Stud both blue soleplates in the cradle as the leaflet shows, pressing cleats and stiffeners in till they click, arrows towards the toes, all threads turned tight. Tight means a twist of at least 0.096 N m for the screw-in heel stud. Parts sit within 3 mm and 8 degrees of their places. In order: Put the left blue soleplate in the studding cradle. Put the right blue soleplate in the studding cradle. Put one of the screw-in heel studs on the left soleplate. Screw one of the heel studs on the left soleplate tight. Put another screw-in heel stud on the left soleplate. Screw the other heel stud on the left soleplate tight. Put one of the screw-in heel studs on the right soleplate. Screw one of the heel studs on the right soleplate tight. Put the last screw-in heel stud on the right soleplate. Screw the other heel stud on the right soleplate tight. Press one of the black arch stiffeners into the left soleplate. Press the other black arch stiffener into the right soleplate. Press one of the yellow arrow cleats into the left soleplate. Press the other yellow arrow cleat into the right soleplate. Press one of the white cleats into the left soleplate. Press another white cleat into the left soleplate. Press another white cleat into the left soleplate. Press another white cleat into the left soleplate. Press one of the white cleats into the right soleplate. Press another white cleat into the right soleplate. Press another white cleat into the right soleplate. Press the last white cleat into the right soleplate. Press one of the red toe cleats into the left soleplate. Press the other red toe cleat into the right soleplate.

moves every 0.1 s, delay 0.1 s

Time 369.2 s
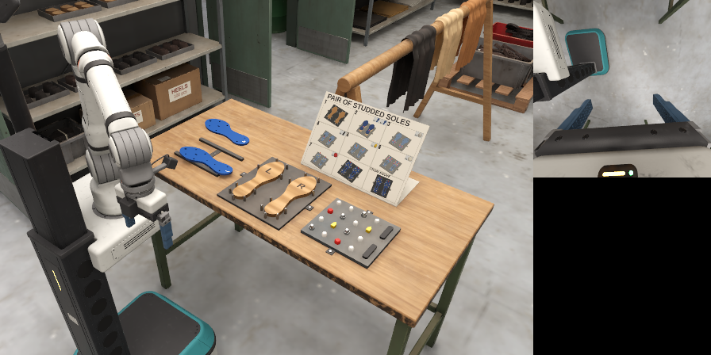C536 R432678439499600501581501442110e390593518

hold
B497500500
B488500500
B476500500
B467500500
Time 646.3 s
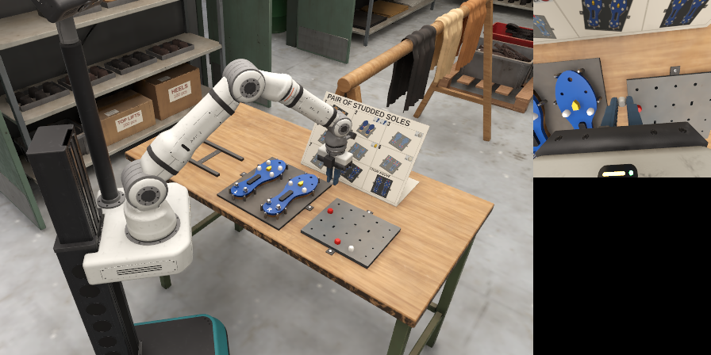C536 R552737570501600500576499435015e482625538

R451498543
R456499538
R466502531
R475505523
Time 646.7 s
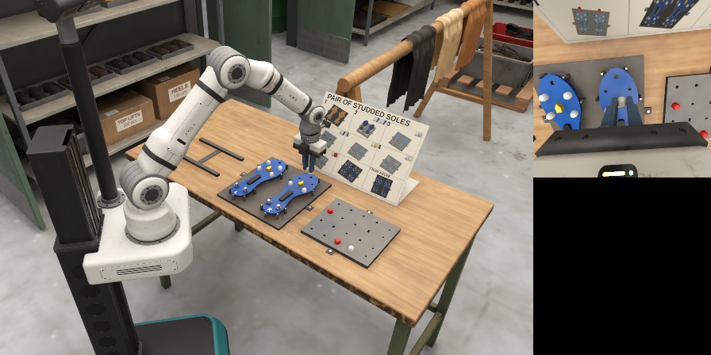C536 R536736584501600500576499435015e474621544

R485507513
R493507506
R498505502
hold
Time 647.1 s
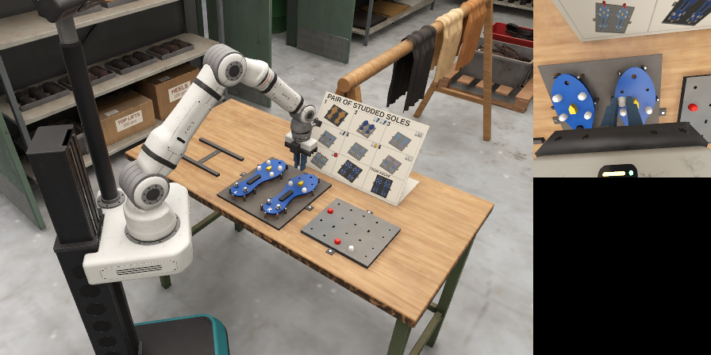C536 R531739590500600500576500435015e472621548

hold
hold
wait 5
R500506499
R500513499
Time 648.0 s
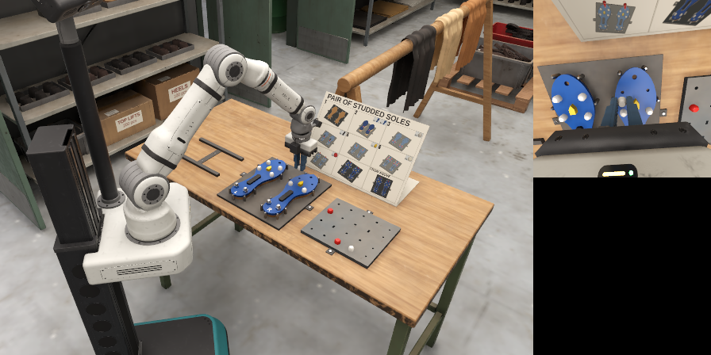C536 R531739590500600500576500435015e472621549

R500518499
R500517500
R500513500
R500510500
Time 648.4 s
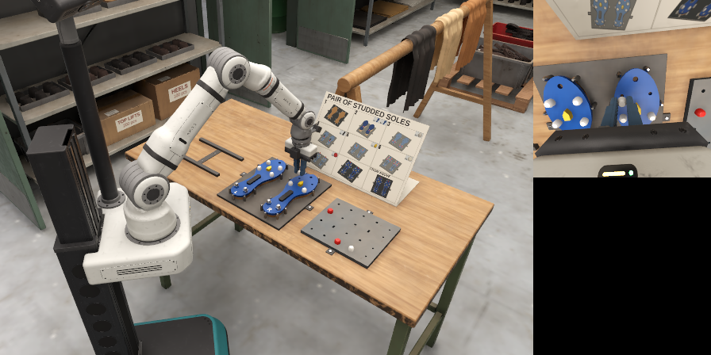C536 R531745589500600500576500435015e474624550

R500508500
R500507500
R500507500
R500507500
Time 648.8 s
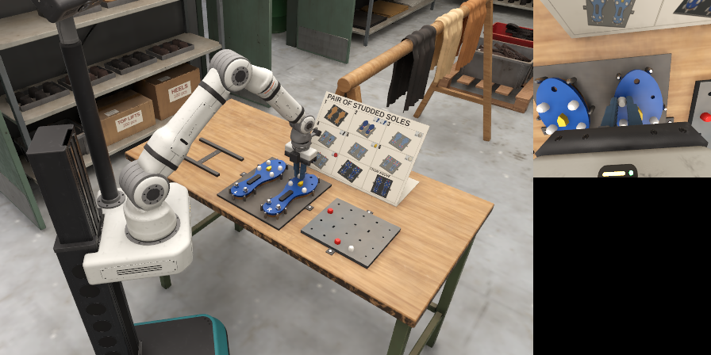C536 R531749589500600500576500435015e475626551

R500508500
R500511500
hold
hold
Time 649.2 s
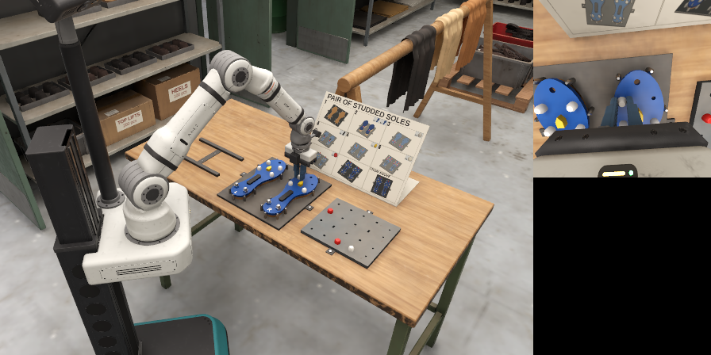C536 R531750589500600500576500435015e476626551

R500506500
R500501500500500501510
R500500500500500500507
hold
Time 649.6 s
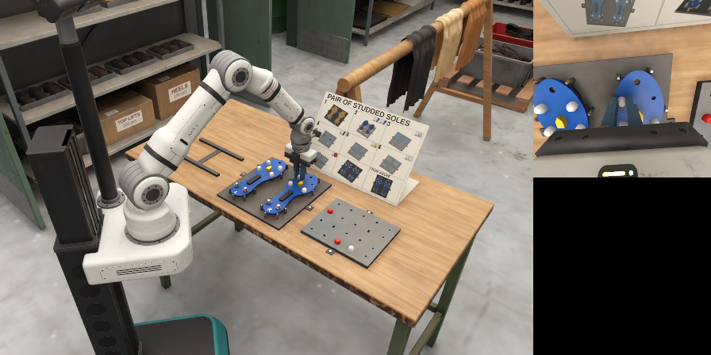C536 R531750589500600500576500435017e476626551

hold
R500498500
R500491499
R501483496500500500505
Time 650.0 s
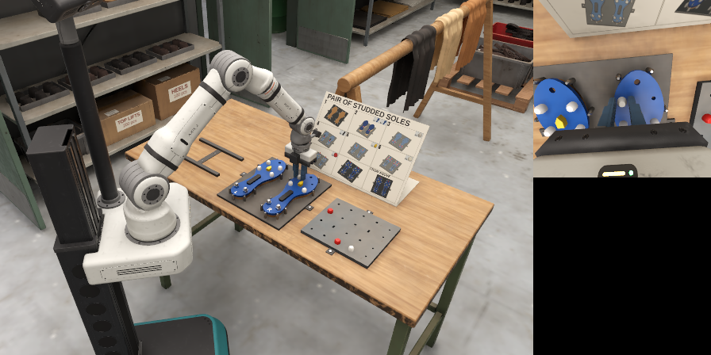C536 R531749589500600500576500435022e475626551

R505476486
R510475474
R518483457
R523493444
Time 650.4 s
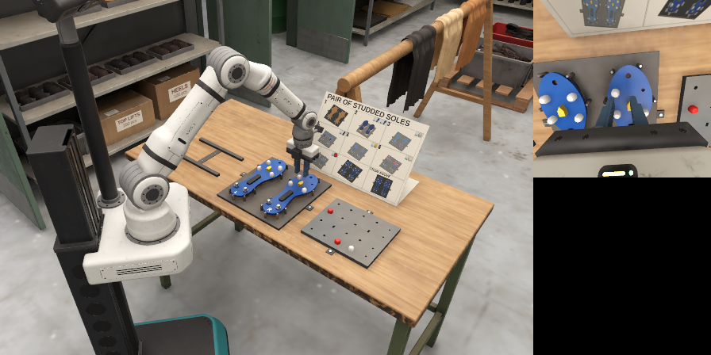C536 R534740582500600500576500435027e474620543

R526500436
R526502435
R526502434
R527501434
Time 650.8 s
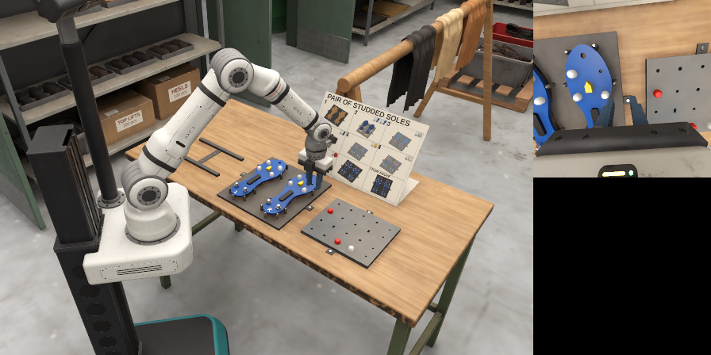C536 R544740557500600501576500435027e479619530

R528501434
R527502434
R526502434
R526502435
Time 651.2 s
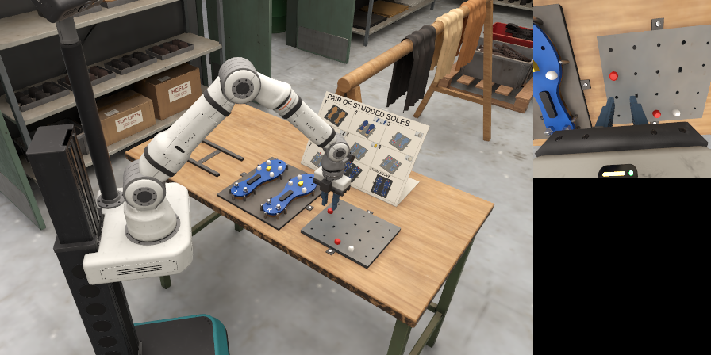C536 R554741530500600501576501435027e485622517

R525502440
R522504447499500500500
R517508460
R511513472
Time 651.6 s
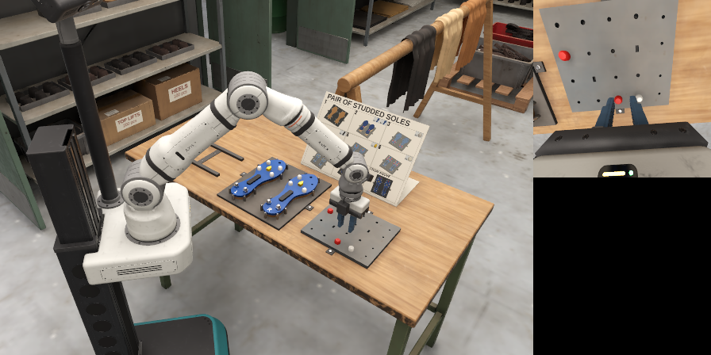C536 R562742509500600501576501435027e489625508

R506513485
R502510494
R500505499
hold
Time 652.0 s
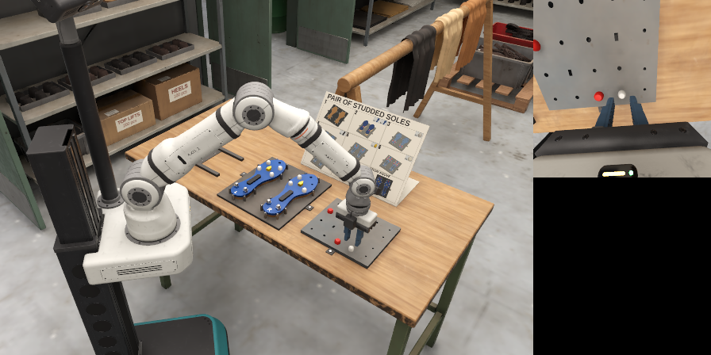C536 R565747502500600500576500435027e493630505

hold
hold
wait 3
R500506501
R500512501
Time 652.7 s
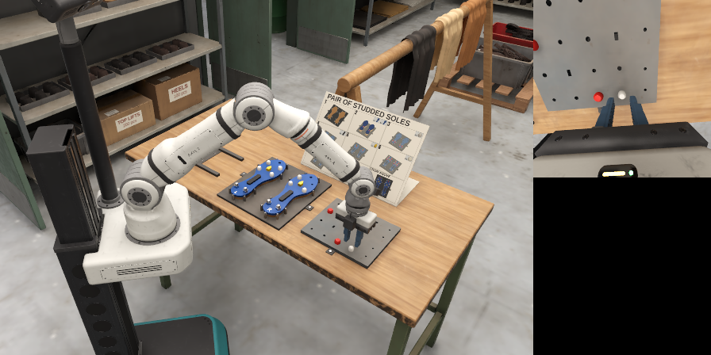C536 R565748502500600500576500435027e493630505

R500516501
R500515500
R500511500
R500507500
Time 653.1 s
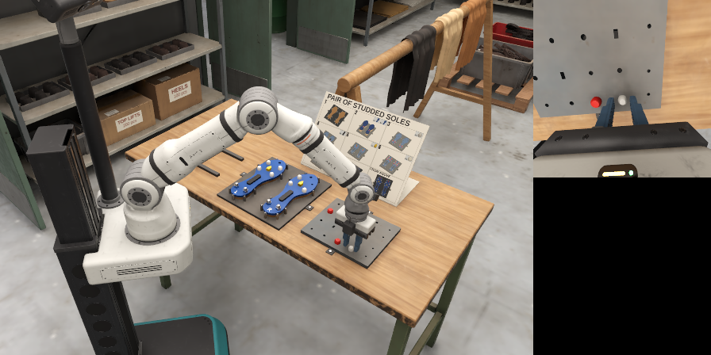C536 R565754502500600500576500435027e495633505

R500503500
hold
hold
R500500500500500500473
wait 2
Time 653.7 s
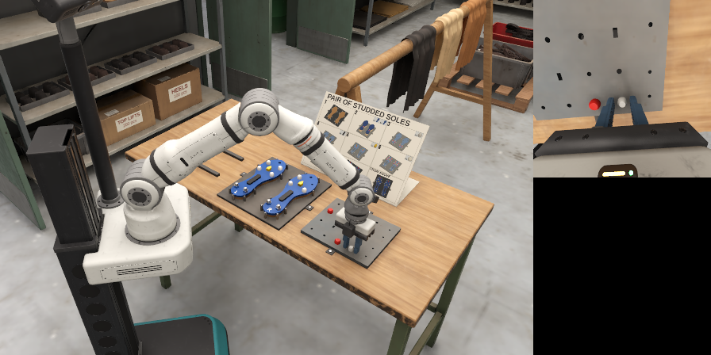C536 R565754502500600500576500435027e495634505

hold
hold
hold
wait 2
R500495500
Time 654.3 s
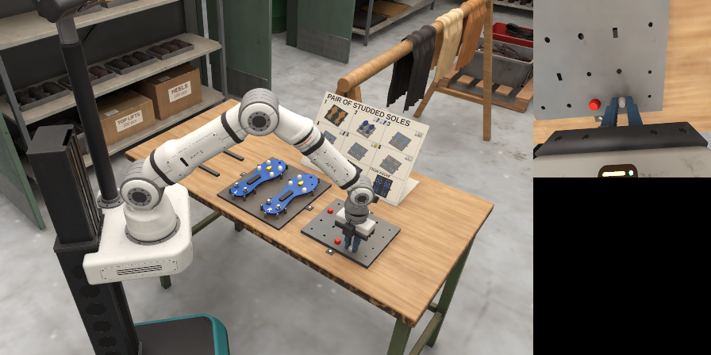C536 R565754502500600500576500435015e495634505

R500490500
R499480500
R498473503
R495467515
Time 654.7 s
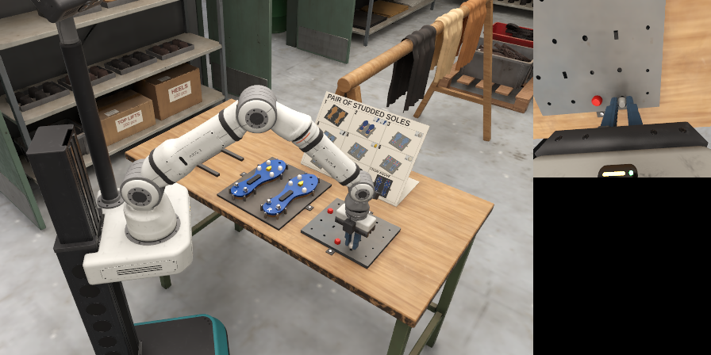C536 R565749502500600500576500435015e494632505

R490467530
R485476547
R481488559
R479496566
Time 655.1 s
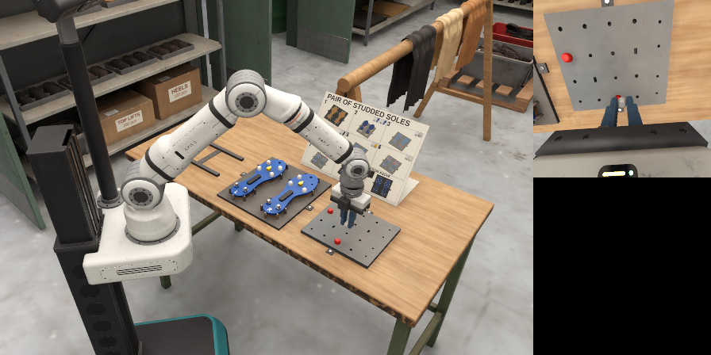C536 R560738519500600500576500435015e486623513

R479497567
R478497567
R479497567
R479497567
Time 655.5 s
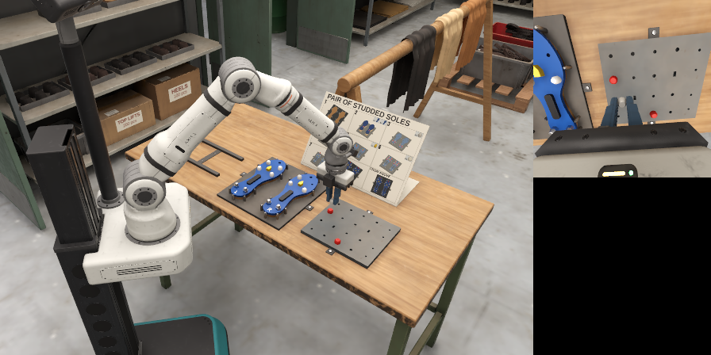C536 R552737546500600499576500435015e481620527

R479497566
R480498561
R482499554
R487502543
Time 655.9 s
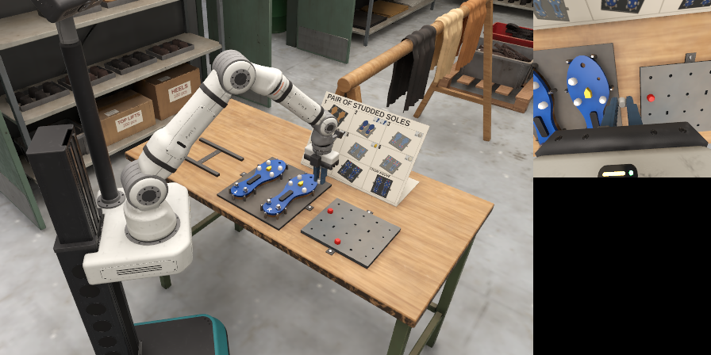C536 R545736571500600499576499435015e477621539

R490505532
R494508519
R497507509
R500504502
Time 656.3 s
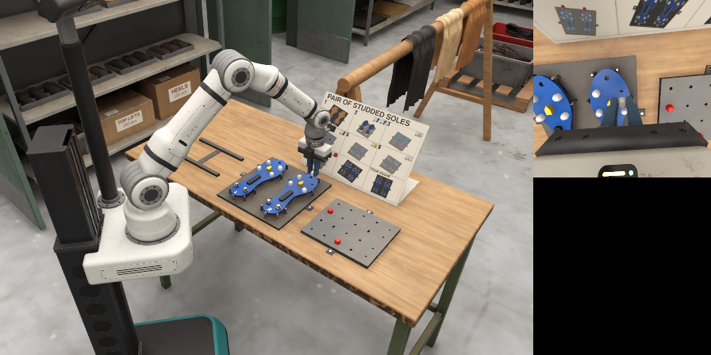C536 R542739580500600499576500435015e477623544

hold
hold
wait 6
R500507500
R500513500
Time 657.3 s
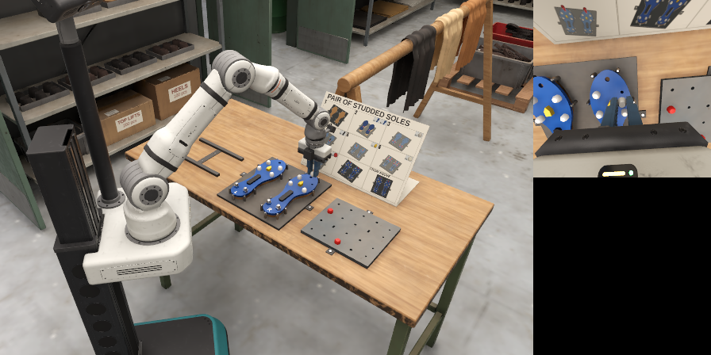C536 R542739580500600500576500435015e478624544

R500517500
R500516500
R500514500
R500511500
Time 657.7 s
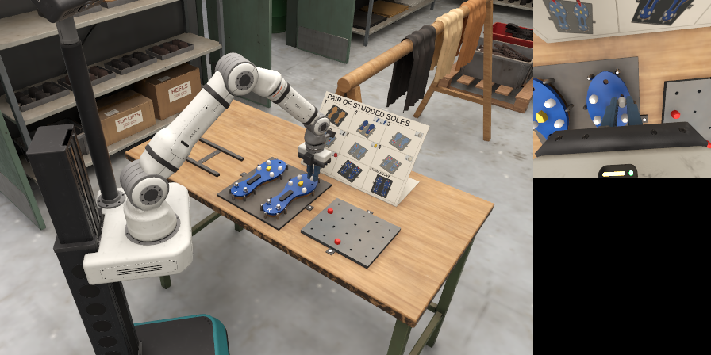C536 R542745580500600500576500435015e480626545

R500508500
R500506500
R500506500
R500507500
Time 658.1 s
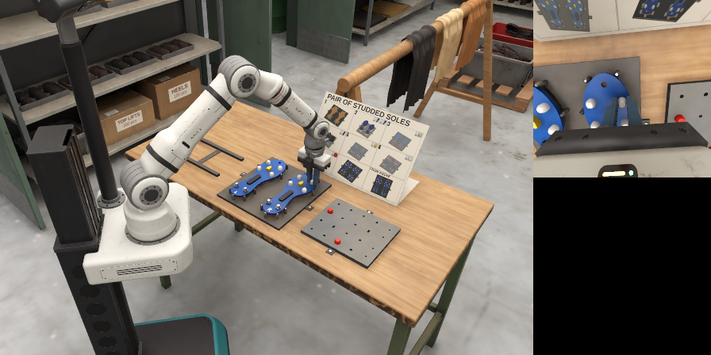C536 R542749580500600500576500435015e481629546

R500508500
R499510500
R499511500
hold
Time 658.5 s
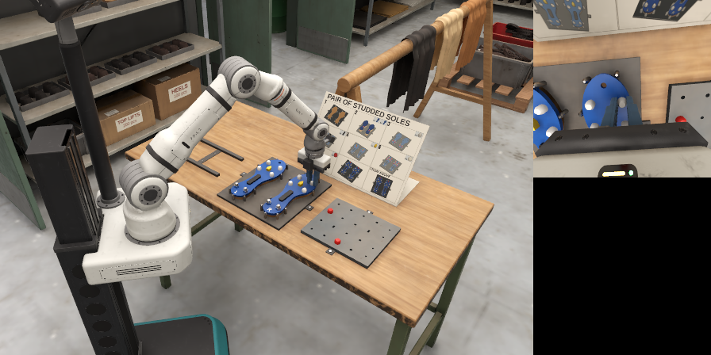C536 R542750580501600500576500435015e481629546

hold
R500505500
R500501500500500501510
R500500500500500500507
hold
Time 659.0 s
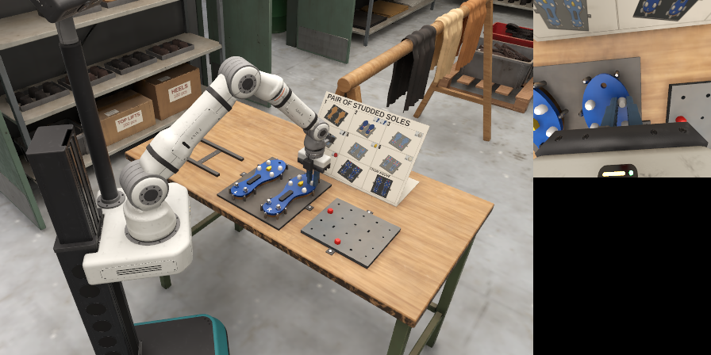C536 R542750580500600500576500435015e481629546

hold
R500499500
R500492499
R501483497500500500508
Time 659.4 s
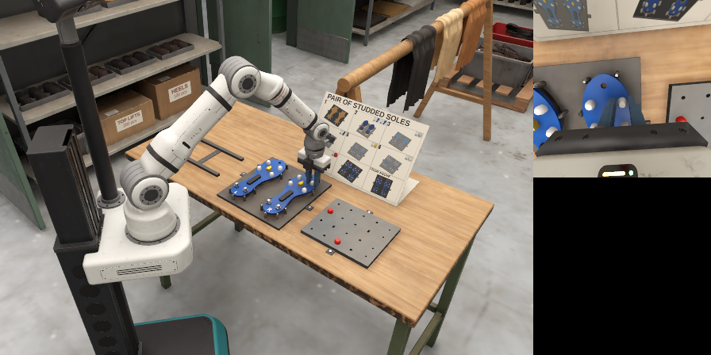C536 R542750580500600500576500435022e481628546

R504476487
R509476475
R516485459
R521495447
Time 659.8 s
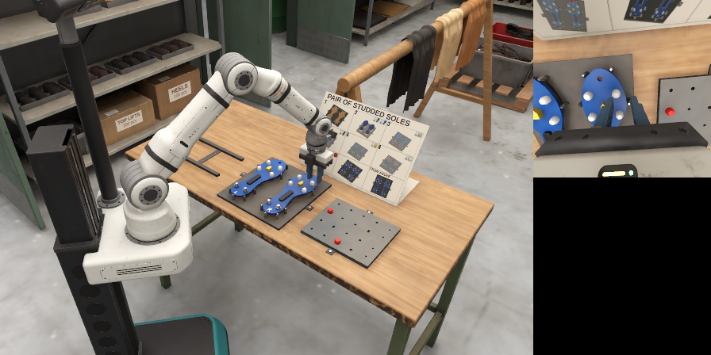C536 R545741574500600500576500435030e480623539

R522502444
R520505449500501500500
R515510461
R511514473
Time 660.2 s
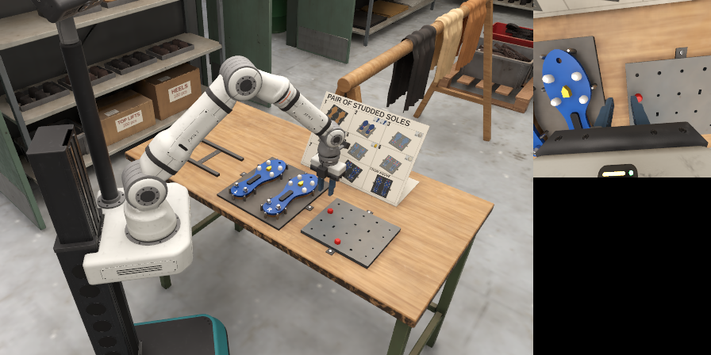C536 R553742552500600501575500434030e484624529

R506514486
R502510495
R500505499
hold
